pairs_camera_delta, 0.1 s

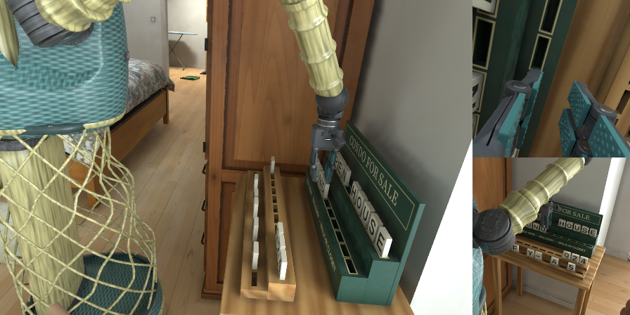R 255 47 977, -3 92 40, -100 -5 5, 30. Base. Camera 581, 6 -91 -40

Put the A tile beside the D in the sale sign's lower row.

position x=-37 y=+14 z=-27 rotation rx=-0.1 ry=-0.3 rz=+0.5 grip=+1 | base forward=+0 left=+0 turn_left=+0.0
